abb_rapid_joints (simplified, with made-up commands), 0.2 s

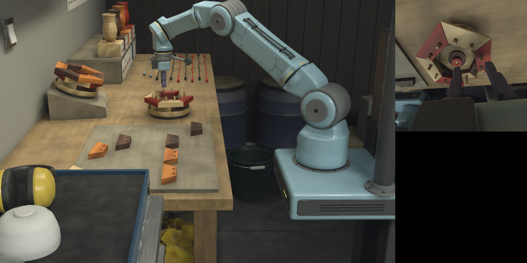R joints 37 52 -11 59 -15 83 -77, 548 -440 111, 0 0 -100, 11 -99 0, 41. Torso joints 498. Camera 429 1436 603, 0 -94 -34, -100 0 0
MoveAbsJ [37.2,51.8,-10.8,59.1,-14.8,83.1,-77.5], v10, fine, tool0;
g_MoveTo 40.8;
Set_torso [497.6];

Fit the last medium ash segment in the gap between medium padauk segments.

MoveAbsJ [32.1,48.1,-11.5,65.8,-13.2,79.4,-69.6], v300, fine, tool0;
